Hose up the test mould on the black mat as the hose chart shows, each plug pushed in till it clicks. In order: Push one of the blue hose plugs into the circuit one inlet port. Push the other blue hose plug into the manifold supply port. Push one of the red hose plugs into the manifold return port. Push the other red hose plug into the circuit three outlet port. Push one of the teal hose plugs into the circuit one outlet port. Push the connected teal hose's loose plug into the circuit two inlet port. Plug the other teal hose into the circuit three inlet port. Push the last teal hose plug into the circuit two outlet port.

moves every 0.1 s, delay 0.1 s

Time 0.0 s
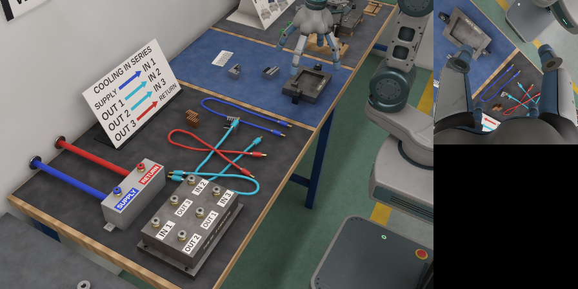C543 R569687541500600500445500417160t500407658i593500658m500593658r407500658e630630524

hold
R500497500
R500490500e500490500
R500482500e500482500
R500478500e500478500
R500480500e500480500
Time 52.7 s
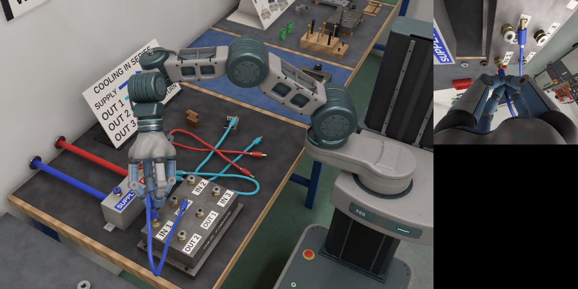C543 R465709423505577436542440432005t500490660i508500660m500514657r486500657e519651479

R500503503
R500503501
R501503500i485500492m500492496r509500496
R500504501t500513493i484500491m500491495r510500495
Rt500514493i483500490m500490495r511500494
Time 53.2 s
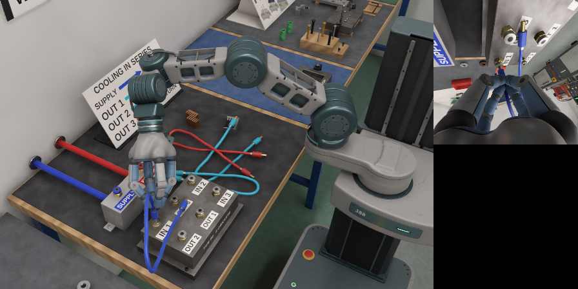C543 R465710424506575434541438433005t500490660i508500660m500514657r486500657e518652480

Rt500515492i482500489m500489494r512500493
Ri480500489m500488494r513500493
Rt500516491i479500488m500487493r514500492
Rt500517491i478500487m500486492r516500492
Rt500518490i477500486m500484491r517500491
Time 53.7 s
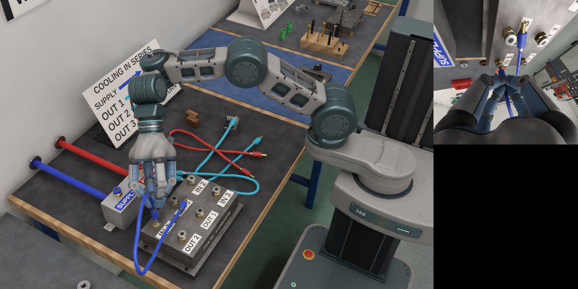C543 R465711424506575434541438434004t500490660i508500660m500513656r486500657e518652481

Ri476500485m500483491r518500490
Rt500519489i475500484m500482490r519500489
R500503499t500520488i474500483m500481489r520500488
R500507500t500521488i473500482m500480488r521500488
R500513500t500521487i472500481m500479487r522500487
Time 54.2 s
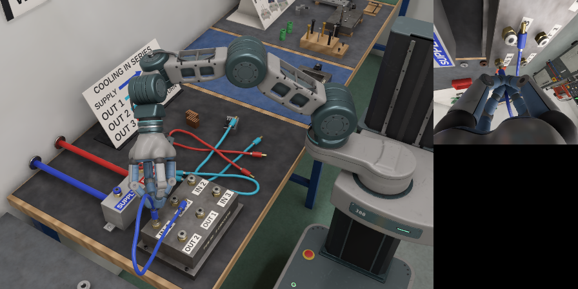C543 R465711424506575434542438434004t500491660i508500660m500513656r486500657e518652481

R500516500t500520488i473500482m500481488r521500488
R500516500t500521488i472500482m500479488r522500487
R500519500t500522487i471500480m500478487r523500486
R500521499t500519489i475500484m500482490r519500489
R500521499t500515492i481500489m500488494r513500493
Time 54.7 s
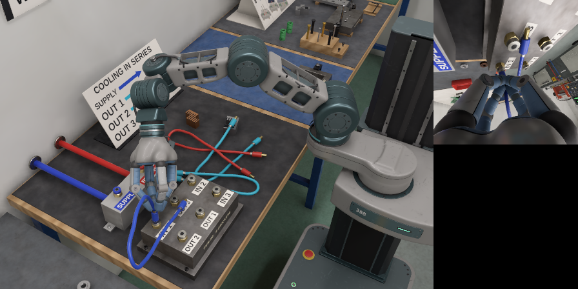C543 R465715424505574432542437435003t500491660i508500660m500513656r486500657e519653482

R499520501t500511494i486500492m500493497r508500496
Rt500511495i487500493m500494498r507500497
Rm500493497
hold
Rt500512494
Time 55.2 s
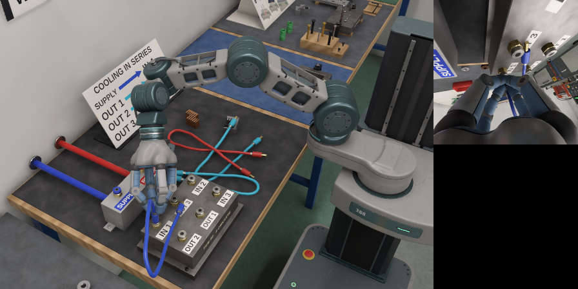C543 R464718425505573432542437435009t500490660i508500660m500518658r485500657e519654483

Ri485500492m500487495r510500496
Rt500513493i484500491m500486494r511500495
R501509495t500514492i482500490m500485493r512500494
Rt500515492i481500489m500484493r513500493
R500509496t500516492i480500489m500483492r515500493
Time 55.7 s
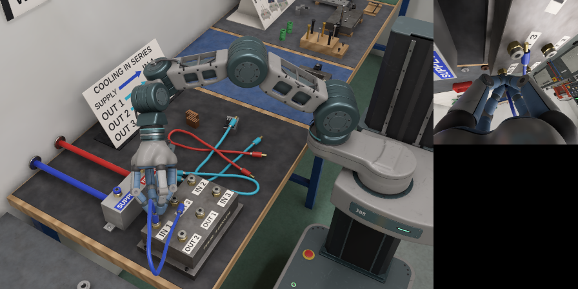C543 R465718425505574433542437434009t500490660i508500660m500518658r485500657e519654483

Rt500516491i479500488m500481491r516500492
Rt500517490i478500486m500480490r517500491
R501505495t500518490i477500486m500479490r518500490
R501501495t500519490i476500485m500478489r519500490
R501497495t500519489i475500484m500477488r520500489
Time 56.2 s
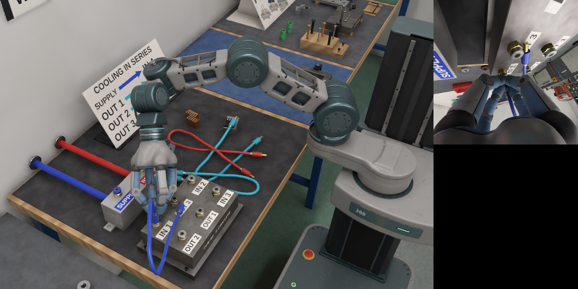C543 R464718425505574433541437434008t500490660i508500660m500518658r485500657e519654483

R501493495t500520488i474500483m500476487r522500488
R501493496t500521488i473500482m500475486r523500487
R501494497t500522487i471500481m500475485r524500485
Ri470500480m500478486r523500485
Rt500521487i472500481m500482489r521500487
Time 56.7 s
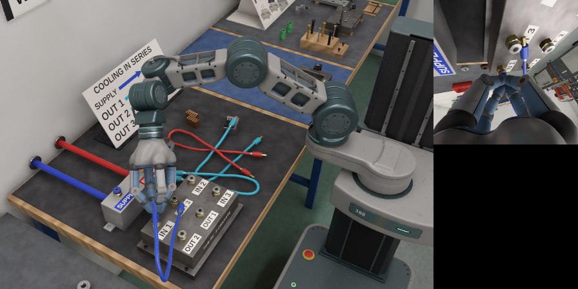C543 R464716424506575434541438433000t500491660i508500660m500510655r488500656e519653481

Rt500517491i477500486m500489494r514500492
Rt500513493i483500490m500495497r508500495
Rt500511495i486500493m500498499r505500498
hold
hold
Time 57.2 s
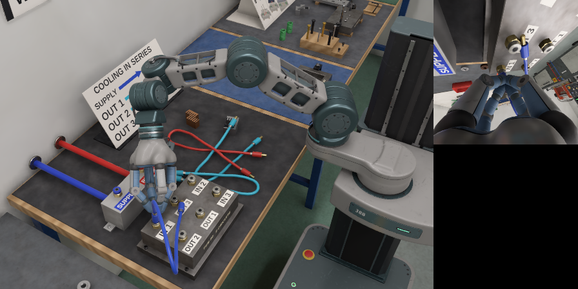C543 R464716424506575434541438433001t500490660i509500660m500510655r487500656e519653481

hold
hold
hold
R500500498i486500492
R500499498t500505496i493500495m500501500r502500498
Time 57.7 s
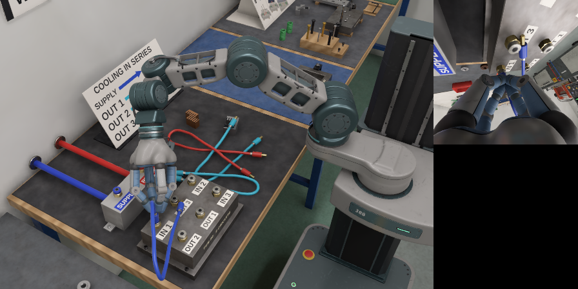C543 R465715424506575434541438433001t500490660i509500661m500511655r487500657e519653481

Rt500492498i507500497m500509502r493500500
Rt500485498i516500497m500515502r487500501
Rt500483499i516500498m500516503
R500499501t500490499m500517503r491500501
R500493510m500517504
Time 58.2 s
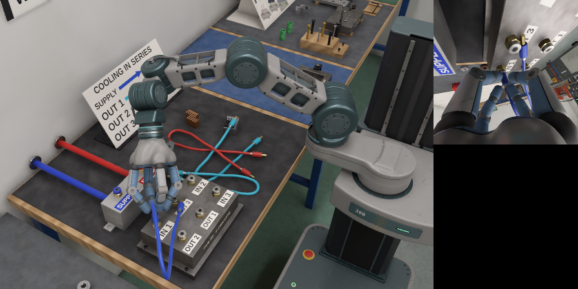C543 R464715424506575434541438433023t500475658i523500658m500517655r476500657e519653481

R499487521m500515503
R500484527501500502500m500504501
R504484524503500504500m500497500
R512485515507501509500m500494499e537462506
R520489509510501513500e557448500
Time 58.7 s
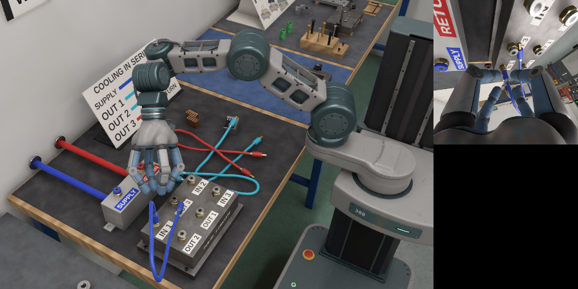C543 R465708435502577436544442431037t500474658i526500658m500530658r473500658e521651486

R526491507513500516500e566451498
R531493507518501520500m500499500
R539496506523501524500
R543499508530501525500
R539502512535501523500
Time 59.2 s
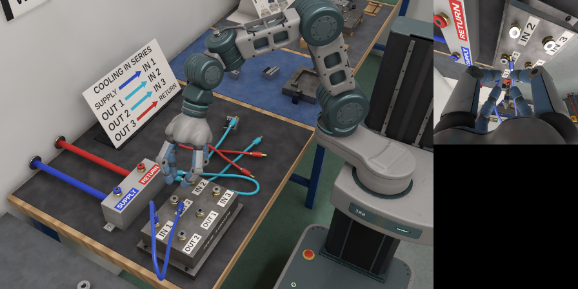C543 R481705438472588462557483419034t500474658i526500658m500527657r473500658e558626484

R530504517538500517500
R523503518541500508500
R519497514542503497500
R517491506540505486500
R516491499534507480500
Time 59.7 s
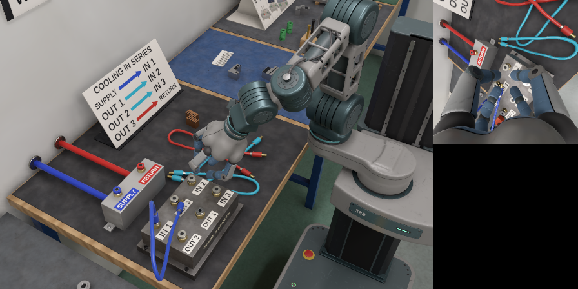C543 R495705449459588525556546431034t500474658i526500658m500526657r473500658e572621475

R515495496528508479500
R511504499521507483500
R506513503513505488500
R502513505507503494500
hold
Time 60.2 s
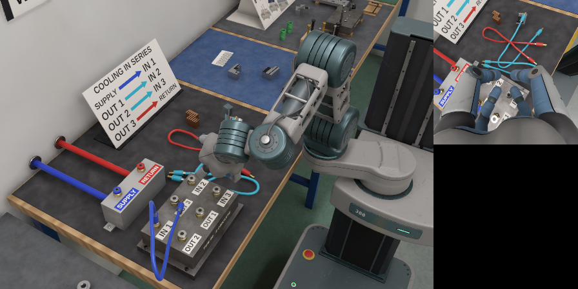C543 R501706451489579560565551444034t500474658i526500658m500526657r473500658e555627444

hold
hold
R500501500
hold
B502500500
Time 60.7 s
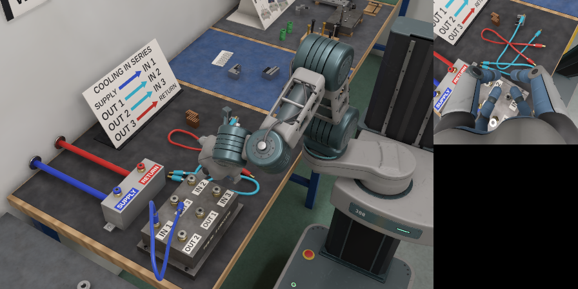C543 R501707451489578561565552445034t500474658i526500658m500526657r473500658e554628442

B511500500
B525500500
B539500500
B549500500
B555500500
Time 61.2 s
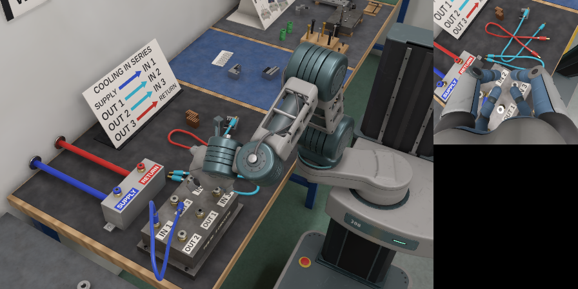C543 R495707440489579561565552445034t500474658i526500658m500526657r473500658e549628434

B556500501
B552500501
B543500500
B531500500
B516500500
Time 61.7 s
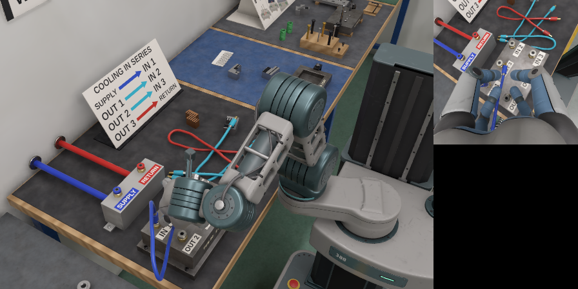C543 R481707416489578561565552445034t500474658i526500658m500526657r473500658e534628409

hold
R501499502
hold
hold
R499505508
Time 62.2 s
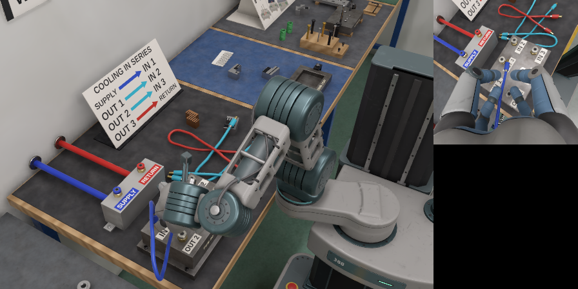C543 R480707415489578561565552445034t500474658i526500658m500526657r473500658e532628406

R498509516500501500500
R496514521
R496518520500501500500
R498522517
R498522514
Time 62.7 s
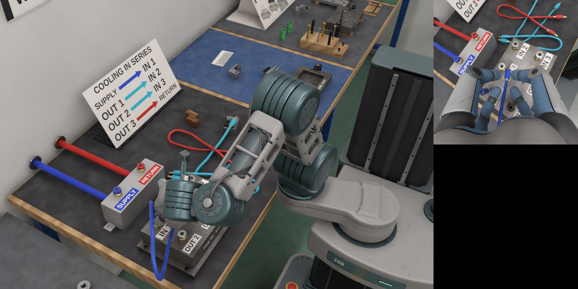C543 R478714424490578562564552444034t500474658i526500658m500526657r473500658e531628410

R498519509500500500500
R499515505t500506500i494500500m500494500r506500500
R500511502t500512500i488500500m500488500r512500500
R500508501t500512500i488500500m500488500r512500500
Rt500504498i493500497m500493497r507500497
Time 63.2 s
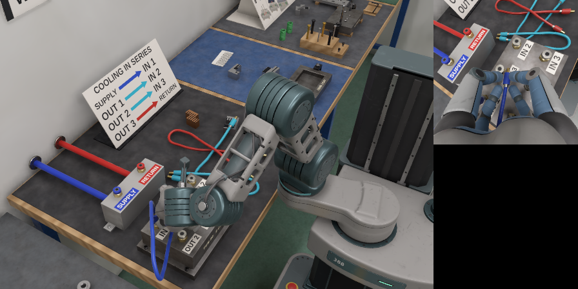C543 R478722427490578562564552444019t500481658i520500658m500520658r480500658e529630412

Rt500513493i480500489m500480489r520500489
Rt500509496i487500494m500485493r515500493
Rt500504499i495500498m500492497r509500497
Ri497500499
R500496500
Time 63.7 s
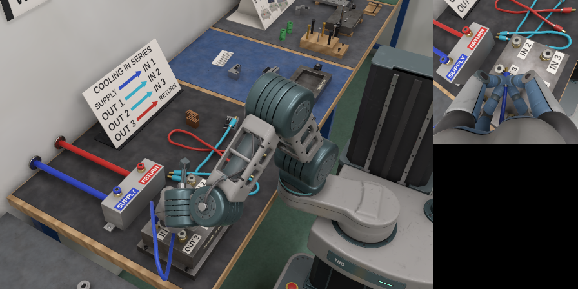C543 R478723427490578562564552444008t500489655i511500655m500516657r484500657e529630412

R500491500
R500484500
R500479500
R500478500
R500482500
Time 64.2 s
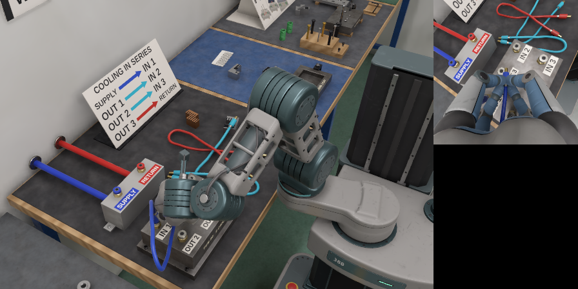C543 R478715427490578562564552444008t500489655i511500655m500516657r484500657e531628413

R500489499
hold
hold
hold
hold
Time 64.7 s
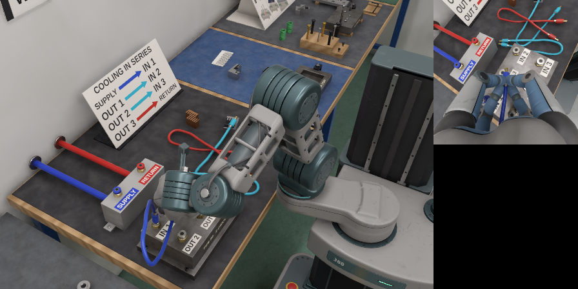C543 R478711427490578562564552444008t500489655i511500655m500516657r484500657e532627413

hold
hold
hold
hold
hold
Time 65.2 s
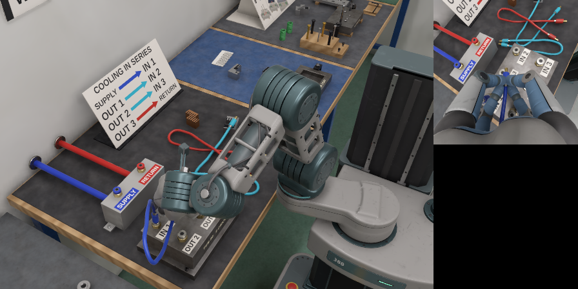C543 R478712427490578562564552444008t500489655i511500655m500516657r484500657e532627413

hold
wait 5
R499488504495501501500
R496478509489503501500
R491477520481506501500
R484482527476508501500
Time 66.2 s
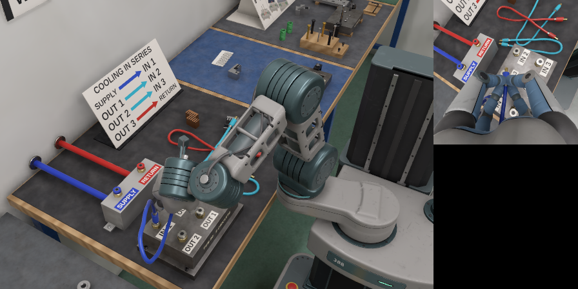C543 R477707428491582556563548439008t500489655i511500655m500516657r484500657e534625418

R477490528472509501500
R473497524471510501500e504502549
R470502516472509502500
R468505509473508503500
R466506503473507504500
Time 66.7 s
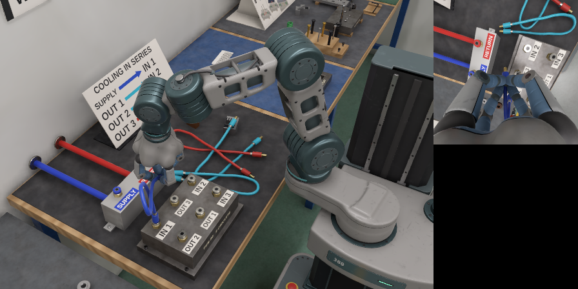C543 R465704439495599514550514415008t500489655i511500655m500516657r484500657e537625442

R463504502472507505500
R463499506472507506500
R465492513473507507500
R470490518476506507500
R477495518481504506500
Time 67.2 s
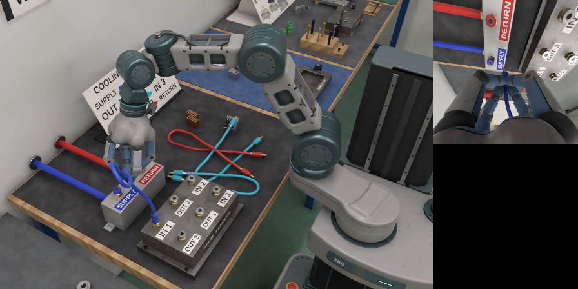C543 R446703441484594470539478411008t500489655i511500655m500516657r484500657e524633458

R483504511486502504500
R488513502
R493515498
R498510497
hold
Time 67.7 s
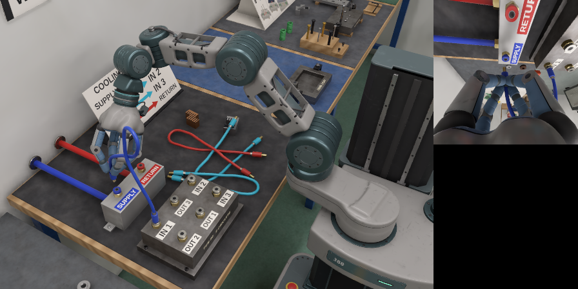C543 R438705446477585453538463415008t500489655i511500655m500516657r484500658e515641467

hold
hold
hold
hold
hold
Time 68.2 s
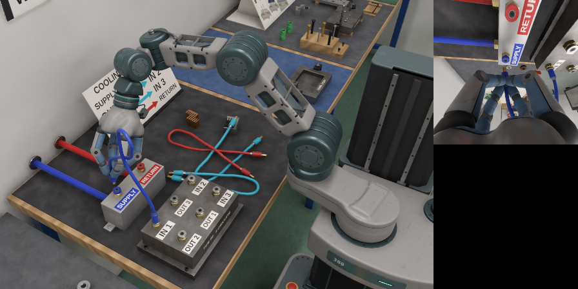C543 R437706446477585453538463415008t500489655i511500655m500516657r484500658e515641467

hold
R501505500
R502510500499501500500
R503511502498501499500
R503508504497500499500
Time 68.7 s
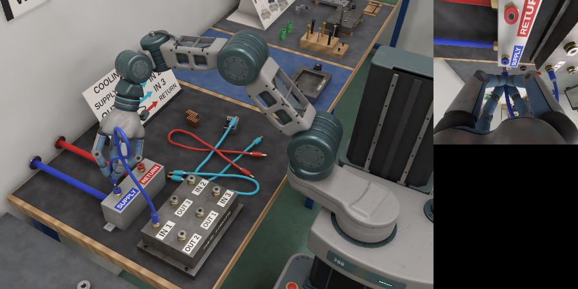C543 R438708446477585452538463415008t500489655i511500655m500516657r484500658e516641467

R501505505
R500502502
R500501499499500500500
R499502497
R498503498499500499500
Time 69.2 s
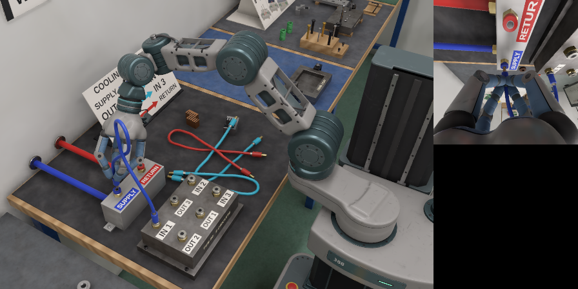C543 R439711447478584450538460416008t500489655i511500655m500516657r484500658e515643469

R498502497499500499500
R498502499497500499500
R499502502495500498500
R500504503495500498500
R500504502
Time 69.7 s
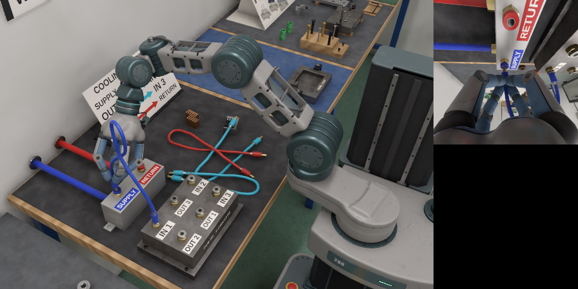C543 R438712446479582446537456418008t500489655i511500655m500516657r484500658e512646471

R501503500
R500504500
hold
hold
hold
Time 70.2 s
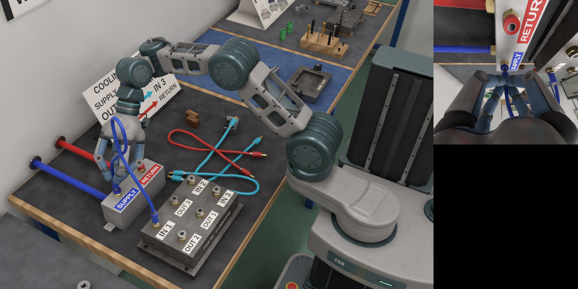C543 R438713447480581444537454419008t500489655i511500655m500516657r484500658e511648472

hold
R500507500
R500512500
R500514500
R500514500
R500516500
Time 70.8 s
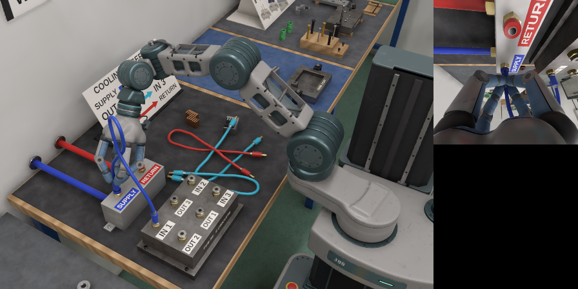C543 R438715447479580444537454420008t500489655i511500655m500516657r484500657e511648472

R499515499t500502500
R500514499
hold
Rm500491497
hold
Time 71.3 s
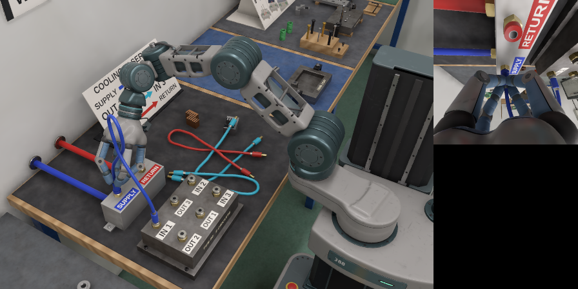C543 R438717447478580444538454420009t500489656i511500655m500517657r483500657e512648472

hold
R499509499
R500505499
R500500499
R500497499
R500497500
R500498500
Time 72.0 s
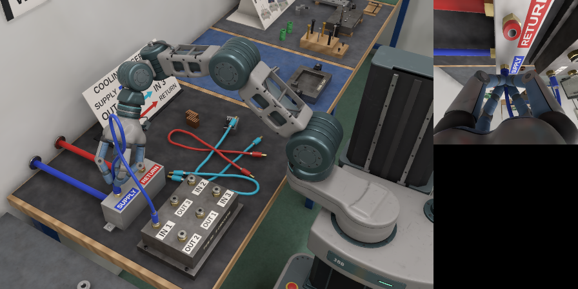C543 R438716447480580444536453419009t500488656i511500655m500516657r484500658e511648472

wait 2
Rt500501499i498500499m500493496r507500496
Rt500495500i505500501m500500498r500500498
Rt500488501i512500502m500508500r493500500
Rt500486501i514500502m500510500r490500500
Rm500510500r490500500
